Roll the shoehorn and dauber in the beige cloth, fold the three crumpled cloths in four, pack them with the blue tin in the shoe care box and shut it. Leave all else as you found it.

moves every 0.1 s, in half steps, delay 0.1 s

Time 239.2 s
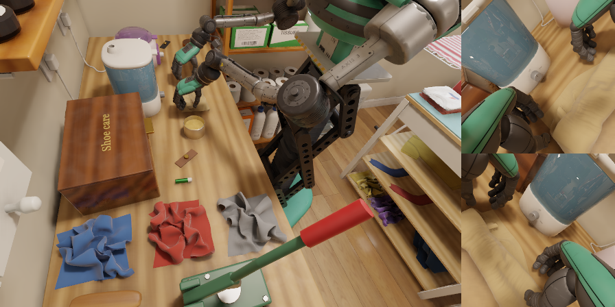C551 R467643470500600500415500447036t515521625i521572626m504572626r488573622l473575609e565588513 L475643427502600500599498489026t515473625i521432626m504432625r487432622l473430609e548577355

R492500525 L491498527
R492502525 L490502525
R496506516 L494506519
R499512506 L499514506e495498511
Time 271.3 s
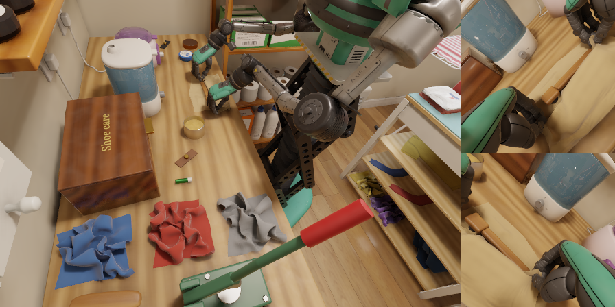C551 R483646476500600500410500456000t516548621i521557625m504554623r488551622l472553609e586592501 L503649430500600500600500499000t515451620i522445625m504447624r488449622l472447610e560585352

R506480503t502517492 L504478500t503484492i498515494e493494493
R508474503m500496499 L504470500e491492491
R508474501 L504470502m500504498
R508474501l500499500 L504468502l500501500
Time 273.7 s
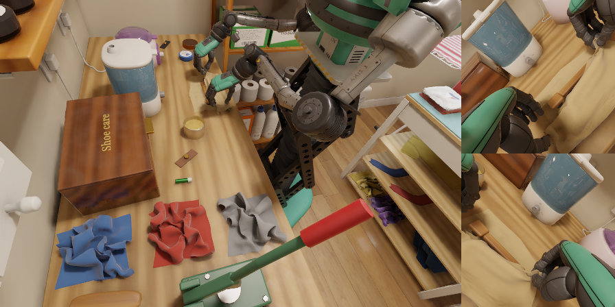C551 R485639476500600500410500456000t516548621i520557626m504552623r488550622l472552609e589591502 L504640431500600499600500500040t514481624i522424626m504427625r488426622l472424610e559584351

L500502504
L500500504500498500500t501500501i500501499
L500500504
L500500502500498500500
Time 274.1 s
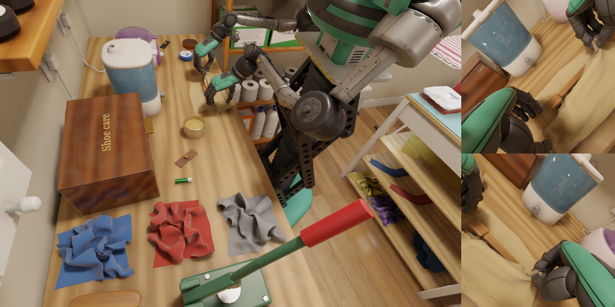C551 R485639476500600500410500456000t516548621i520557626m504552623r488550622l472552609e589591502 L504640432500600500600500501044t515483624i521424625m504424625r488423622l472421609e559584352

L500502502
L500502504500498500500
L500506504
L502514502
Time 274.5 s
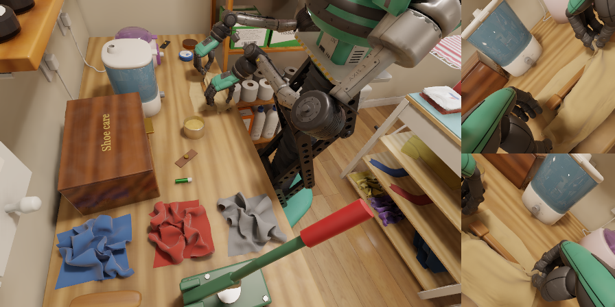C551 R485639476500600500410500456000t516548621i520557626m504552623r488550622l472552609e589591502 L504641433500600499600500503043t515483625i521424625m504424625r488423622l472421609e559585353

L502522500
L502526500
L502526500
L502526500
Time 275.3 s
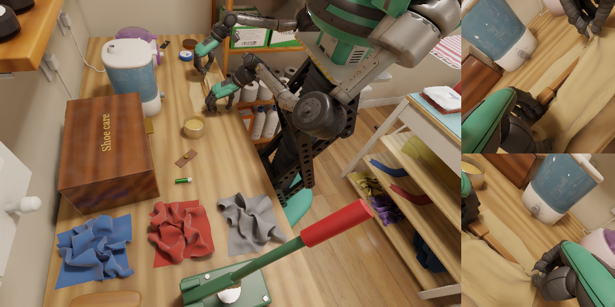C551 R485639476500600500410500456000t516548621i520557626m504552623r488550622l472552609e589591502 L505649433500600499600500503043t515483625i521424625m504424625r488423622l472421609e561586354

Lt500497500i500501500r500505500l500505500
L498500500t500492499i499503500m500502500r500506500l500506500
Lt500497500i500501500m500501500r500504500l500503500
L498498500t500492499i500504500m500503500r500503500l500503500
Lt500503500i500500501m500501500r500497500l500497500
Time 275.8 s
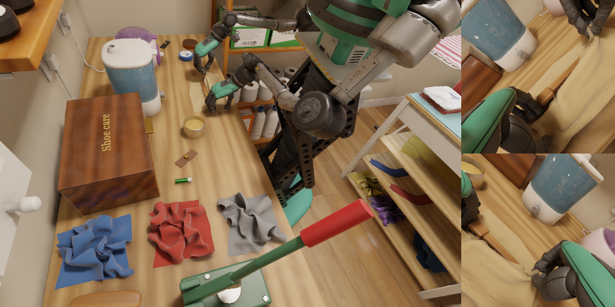C551 R485639476500600500410500456000t516548621i520557626m504552623r488550622l472552609e589591502 L504649433500600499600500503036t515477624i521426625m504425625r488429622l472426609e560586354

Lt500501500i500500501r500501500l500501500
L498500500i500501500m500502500r500499500l500499500
Lt500501500m500501500r500503500l500503500
L498500500t500496500i500505499m500501500r500505500l500505500
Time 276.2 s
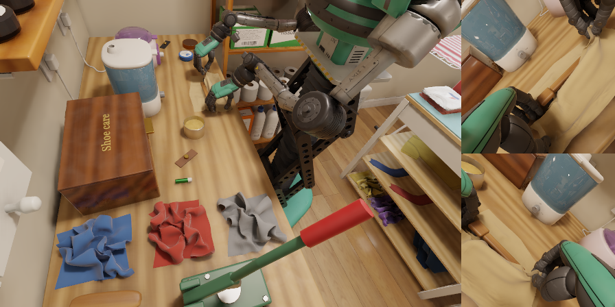C551 R485639476500600500410500456000t516548621i520557626m504552623r488550622l472552609e589591502 L504649433500600499600500503035t515478624i521428626m504427625r488428622l472426609e560586355

Lt500499500i500503500m500502500r500501500l500502500
Lt500497500i500502500m500501500r500503500l500503500
Lt501491498i500505499m500504499r500503500l500503500
Lt501484496i500508498m500505499
Lt501485496i500508498m500505499r500503500l501503500
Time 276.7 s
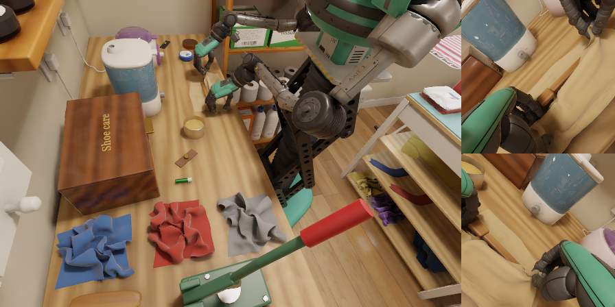C551 R485639476500600500410500456000t516548621i520557626m504552623r488550622l472552609e589591502 L504649433500600500600500503025t516471623i521433625m504430625r488433622l472432609e560586355

L498500500t501490498i500506499m500504500r500503500l501503500
Lt500495499m500503500r500503500l500503500
L496498498t500496500i500503500m500503500r500503500l500503500e494494499
Li500503500m500503500r500503500l500503500e494494499
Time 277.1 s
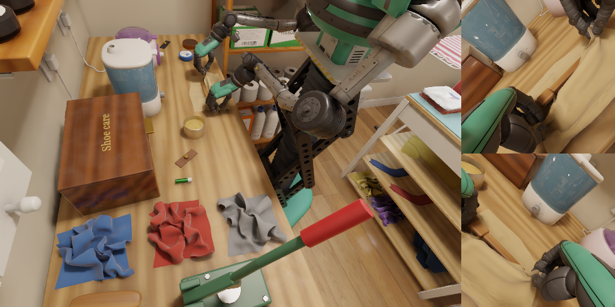C551 R485639476500600500410500456000t516548621i520557626m504552623r488550622l472552609e589591502 L504649433500600500600500503006t516459620i521441623m504435624r488437622l473435609e560586355

L498500498t500497499i500504499m500503499r500503500l500503500
L500502500t500497499i499504499m500504499r500504500l500503500
Lt500499500i500502500m500503500l500503500
hold
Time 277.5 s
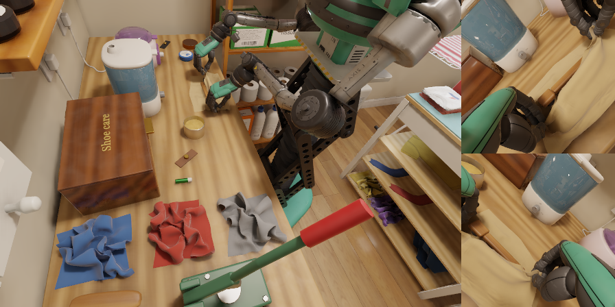C551 R485639476500600500410500456000t516548621i520557626m504552623r488550622l472552609e589591502 L503649433500600500600500503000t516457620i521443623m504439623r488441622l472439609e559585354

Lt500496499i500503499m500502500r500501500l500502500
L498500500t500495499i500504499r500502500l500502500
Li499505499m500502500
L498500500t500495499r500502500
Lt500494498i499506498m500502500r500502500l500502500
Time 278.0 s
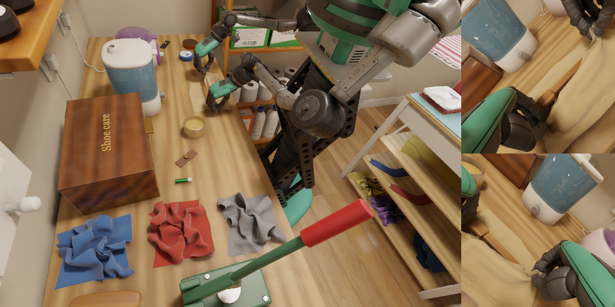C551 R485639476500600500410500456000t516548621i520557626m504552623r488550622l472552609e589591502 L503649433500600500600500503000t516456621i520444624m504442624r488444622l473442609e559585355

L498500500t501493498i500507498m500502500r500502500
Lm500502500r500502500l500502500
Lt501493497
Lt501492497i500508497m500502499r500502500l500502500
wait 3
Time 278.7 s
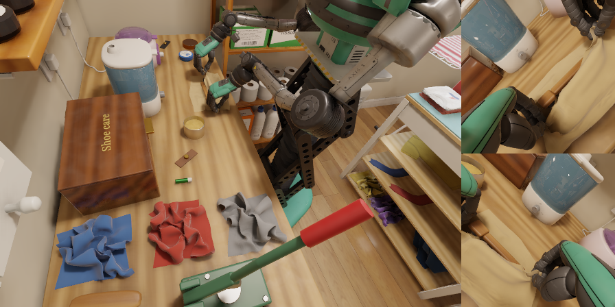C551 R485639476500600500410500456000t516548621i520557626m504552623r488550622l472552609e589591502 L502649433500600499600500503000t516454621i521444625m504445623r488448622l472446609e559585355

hold
L500492500i499508498
L500484500
L500478500m500501500
L502478500t501494498m500502500r500501500l500501500
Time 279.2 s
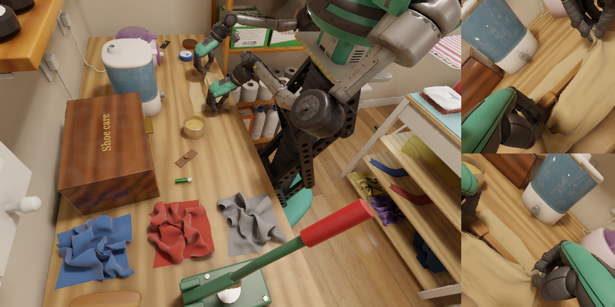C551 R485639476500600500410500456000t516548621i520557626m504552623r488550622l472552609e589591502 L503647433500600499600500503000t515453621i521446625m504445623r488448622l472446609e559585354

L502478500i499507497
L502478500t500508504i500501501m500499502r500502500l500502500
L502478502t501505503i500504500m500502501r500505500l500505500
L502480500t501503503m500503501r500501500l500501500
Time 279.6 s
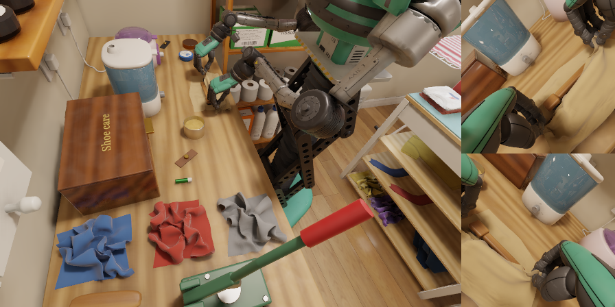C551 R485639476500600500410500456000t516548621i520557626m504552623r488550622l472552609e589591502 L503643433500600500600500503000t514456623i521445626m504445625r488449622l472447609e559584353

L500486500t501501501i500502499m499500500r500499500l500499500
L500494500t501493498i499506498m500501499
Lt501494498
Lt501491497i499507498m501503499
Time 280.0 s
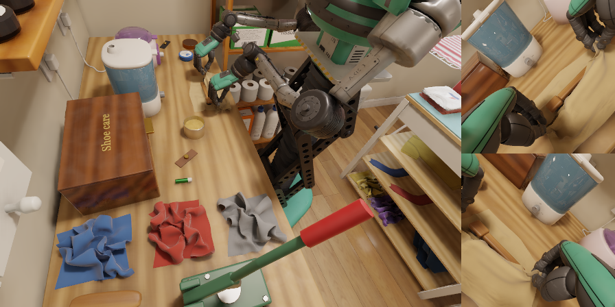C551 R485639476500600500410500456000t516548621i520557626m504552623r488550622l472552609e589591502 L503640433500600499600500503000t514457624i521448626m504447625r488449622l472447609e558584353

Lt501497499i500504499m500501500
R502490502 L500498500t501502500i500499500m500496501r500496500l500496500
R505480506 L500496500t501513501i500489501m500487501r500489500l498488501
R507474509 L500494500t501521501i500482501m500483501r500478500l500480500
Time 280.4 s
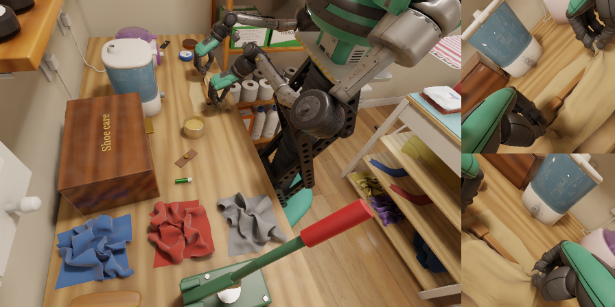C551 R486637477500600500410500456000t516548621i520557626m504552623r488550622l472552609e589591503 L503640433500600500600500503001t514460624i521446626m504443625r487445622l472443610e558584353

R507474509 L500494498t501521500i500481500m500486500l501482500
R507474509 L500494498i500487499m500489500
R507472509 L500494500r500495500l501494499
R507474509 L500494500t500502500
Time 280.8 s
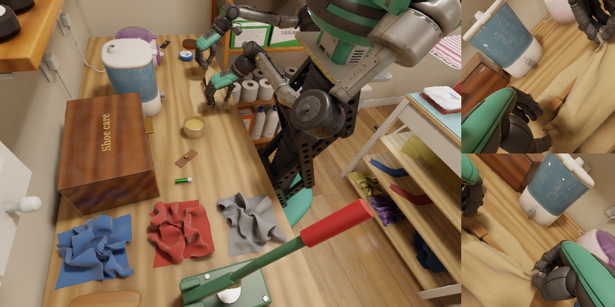C551 R487632479500600500410500456000t516548621i520557626m504552623r488550622l472552609e590590505 L503639433500600499600500503038t515480624i521427626m504427625r487426622l473425610e558584353

R507474509 L500494500
R507474509 L500496500
R507472509 L500496500
R507472509 L500494500
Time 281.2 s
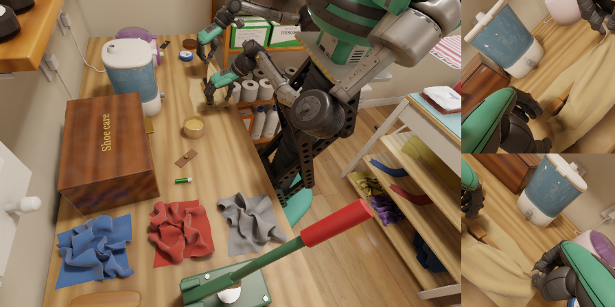C551 R489626481500600500410500456000t516548621i520557626m504552623r488550622l472552609e591589507 L503638433500600499600500503040t515481624i521426626m504426626r487425622l473423609e558584353

R505474510 L500494500
R505482506
hold
hold
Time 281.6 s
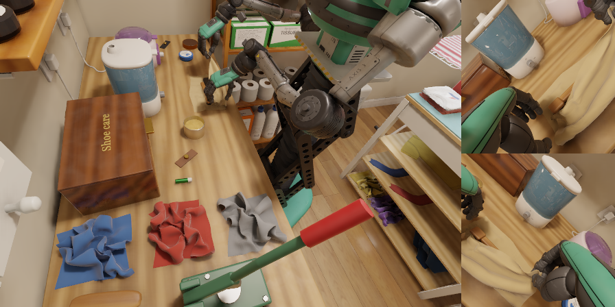C551 R490622482500600500410500456000t516548621i520557626m504552623r488550622l472552609e592588508 L503637433500600499600500503040t515481624i521426626m504426626r487425622l473423609e558584353

hold
hold
hold
hold
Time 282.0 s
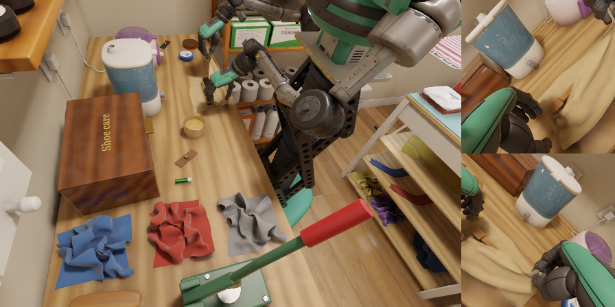C551 R490623482500600500410500456000t516548621i520557626m504552623r488550622l472552609e591588508 L503637433500600499600500503040t515481624i521426626m504426626r487425622l473423609e558584353

hold
R509498505503500494500 L500496504500504500500
R517498508507498489500 L501494508500508500500
R521496510509496485500 L501494510500510500500
R521498510507496485500 L501494510500510500500
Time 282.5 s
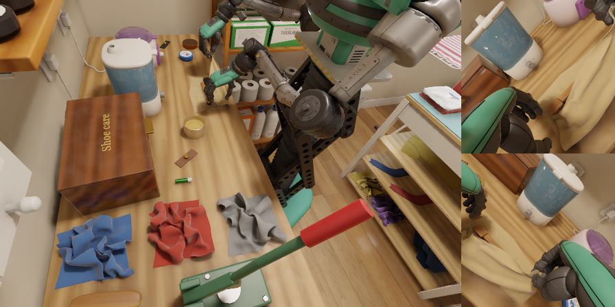C551 R492622483505600503411506456000t516548621i520557626m504552623r488550622l472552609e591588510 L503637434500600499600500499040t515481624i521426626m504426626r487425622l473423609e558584353

R521496510507496485500 L501494510500510500500
R521498510507498485500 L499494510500510500500
R523498510509498485500 L499494510502510500500
R523498510509496485500 L499494510502510500500
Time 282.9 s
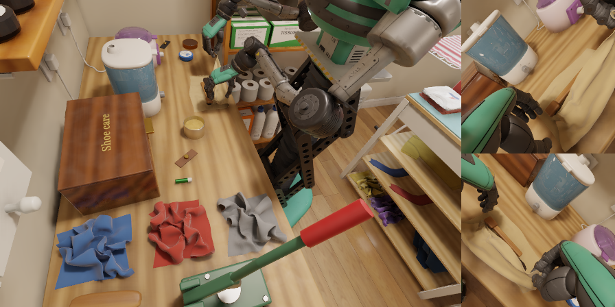C551 R496622485515599508413517454000t516548621i520557626m504553623r488550622l472552609e589587512 L503636436500600499600500492040t515481624i521426626m504426626r487425622l473423609e557583353

R523498508509496485500 L499494508500508500500
R521498508508496483500 L501494508500510500500
R521498510508496483500 L501494510500510500500
R521498510507496485500 L501494510500510500500
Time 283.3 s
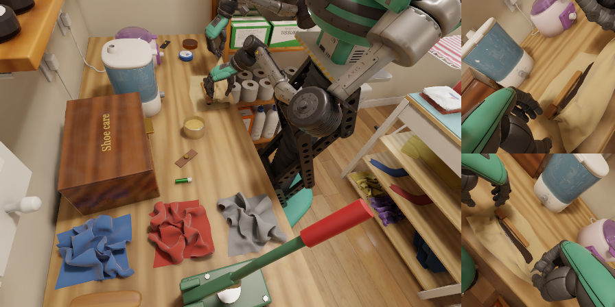C551 R501622487525596514416529453000t516548621i520557626m504553623r488550622l472552609e587586515 L503635438500600500599500485040t515481624i521426626m504426626r487425622l473423609e556582352

hold
R506500501502500496500
hold
hold
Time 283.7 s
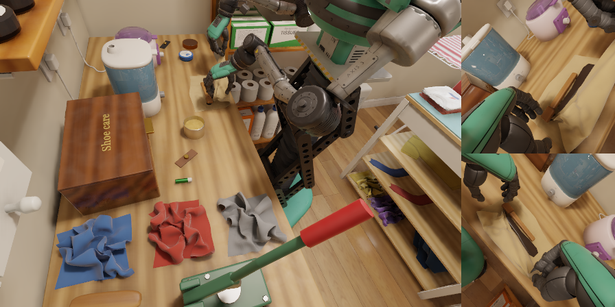C551 R504622488530594517419534453000t516548621i520557626m504553624r488550622l472552609e586585516 L503634439500600500598500482040t515481624i521426626m504426626r487425622l473423609e555582353

hold
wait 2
L500502516500502500500t500501500i500499500m500499500r500499500l500499500
L501504532500506500500
L502506542500508500500
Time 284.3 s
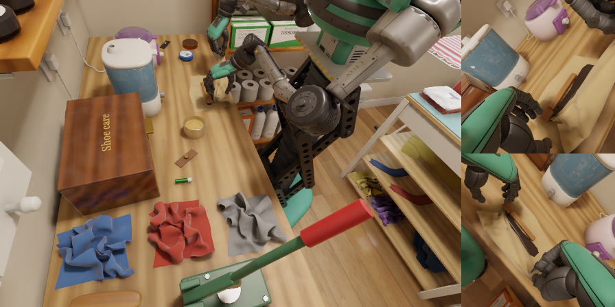C551 R504621488530594517419535453000t516548621i520557626m504553624r488550622l472552609e586585516 L503635442500600500598500481041t515482624i521425626m504425626r487425622l473422609e555582355

L502506542500506500500e489498531
L502506542502506500500e489498531
L502506538502506500500e491498529
L502514524500504500500
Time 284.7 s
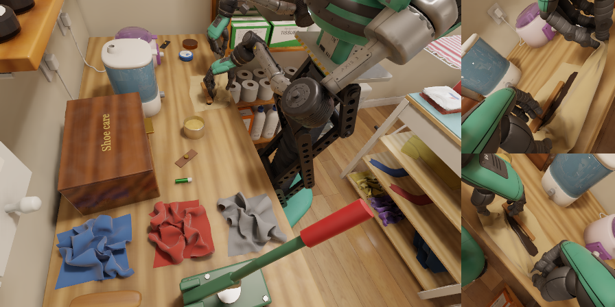C551 R504622488530594517419535453000t516548621i520557626m504553624r488550622l472552609e586585516 L504636450500600500597500476042t515482624i521425626m504425626r487425622l473422609e553582361

L501520510
L500526500
L500526498
L502526500
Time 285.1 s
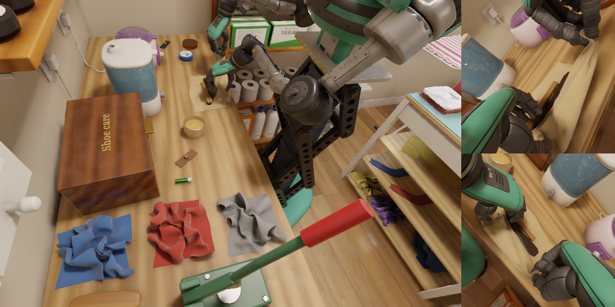C551 R504622488530594517419535453000t516548621i520557626m504553624r488550622l472552609e586585516 L504641451500600500597500476042t515482624i521425626m504425626r487425622l473422609e554583363

L500526500
L500526500
L500524500
hold
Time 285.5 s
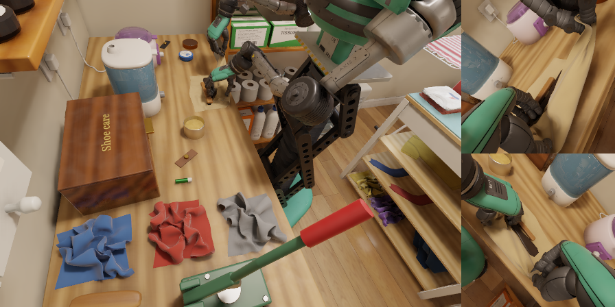C551 R504622488530594517419535453000t516548621i520557626m504553624r488550622l472552609e586585516 L504645451500600500597500475042t515482624i521425626m504425626r488427621l473422609e555584364

L500510498
Lr500495501
Lt500497500i500502500m500502500r500498501l500502500
Lt500493499i500504499r500505500l500507500
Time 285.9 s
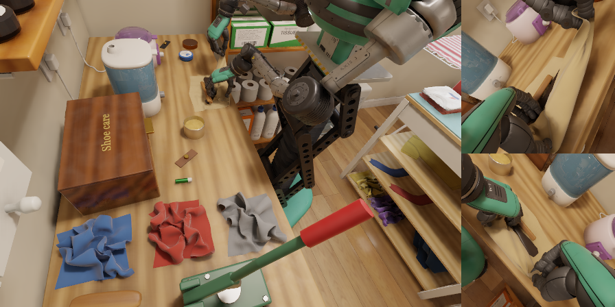C551 R504622488530594517419535453000t516548621i520557626m504553624r488550622l472552609e586585516 L504647451500600500597500476041t515481624i521425626m504425625r488425622l473422609e555584364

Lt501487498i500507499m500503499r500506500
L502500500t500490498m500503499r500506500l500506500
Lt500496500
Lt500499500i500502500m500502500r500503500l500503500
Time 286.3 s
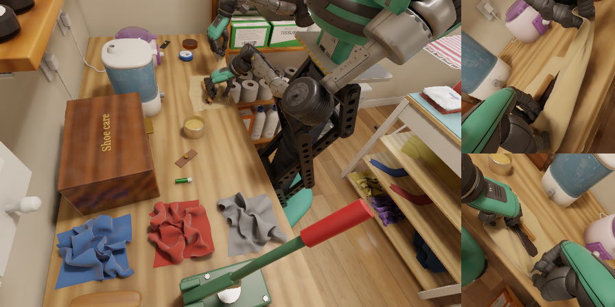C551 R504622488530594517419535453000t516548621i520557626m504553624r488550622l472552609e586585516 L504647451500600500597500476025t516470623i521432625m504429624r488432622l473430609e555584364

Lt499504502i500500501m500501501r500499500l500499500
Lt500502501m500499501r500502500l500502500
Lt500495499i500503500m500501500r500502500l500502500
Lt500499500i500503500m500505500r500501500l500501500
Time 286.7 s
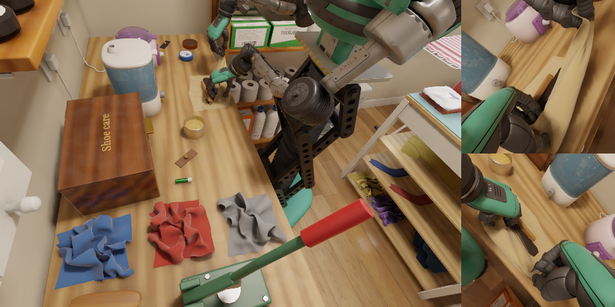C551 R504622488530594517419535453000t516548621i520557626m504553624r488550622l472552609e586585516 L504647451500600500597500476026t515472624i521432625m504429625r488434622l473432609e555584364

L502498500t500495499i500503499m500502499r500503500l500503500
Lt501489497i500506498m500503499
Lt501483495i500509498m500503499r500503500l500503500
Lt501488497i500506499l500502500
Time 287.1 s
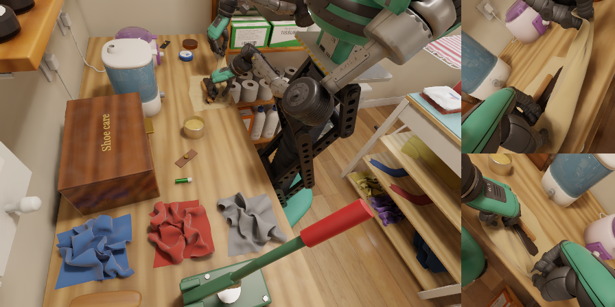C551 R504622488530594517419535453000t516548621i520557626m504553624r488550622l472552609e586585516 L504647451500600500597500476009t516460621i521439624m504434624r488437622l473435609e555584364

Lt501491497i500506499m500504499r500502500l500502500
Lt501494498m500504499r500503500l500503500
Lt501493497i500506498m500504499r500503500l500503500
hold
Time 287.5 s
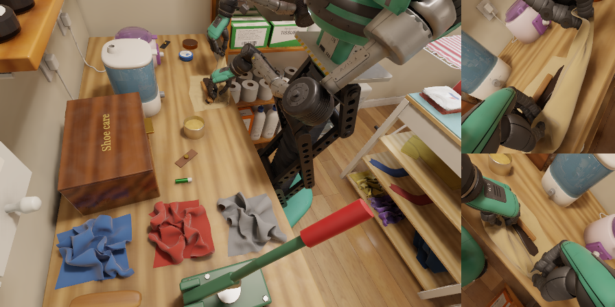C551 R504622488530594517419535453000t516548621i520557626m504553624r488550622l472552609e586585516 L504647451500600500597500476000t516455620i521442624m504439623r488440622l472438609e555584364

Lt501493498i499507498m500502500r500502500l500502500
hold
L502500500m500502500r500502500l500502500
Lt501492497i500509497m500502500r500502500
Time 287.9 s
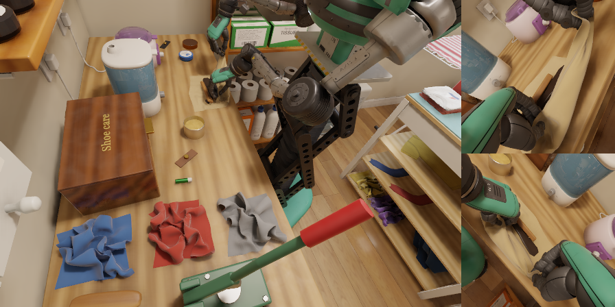C551 R504622488530594517419535453000t516548621i520557626m504553624r488550622l472552609e586585516 L504647451500600500597500476000t516454620i521442624m504440623r488442622l472440609e555584364

Ll500502500
Lm500502500
Lt501491497r500501500
Li499510497l500501500
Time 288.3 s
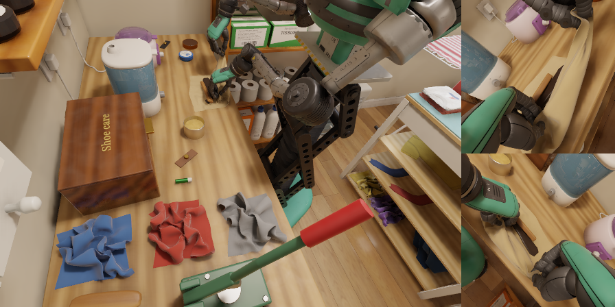C551 R504622488530594517419535453000t516548621i520557626m504553624r488550622l472552609e586585516 L504647451500600500597500476000t517454620i522442624m504442624r488443622l472442609e555584364

Lt501491496r500501500
Lt501491496i499511497m500502500r500502500l500501500
Lm500503499l500501500
Lt501490495i499511496l500501500
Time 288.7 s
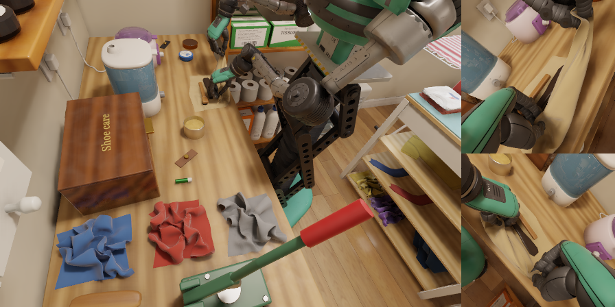C551 R504622488530594517419535453000t516548621i520557626m504553624r488550622l472552609e586585516 L504647451500600500597500476000t516454621i521442625m504443624r488445622l472443609e555584364

Lt501489495i499511496r500501500l500501500
Ll500501500
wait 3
R502500502 L506488495502502498500
R506502501502498498500 L511474493501502494500
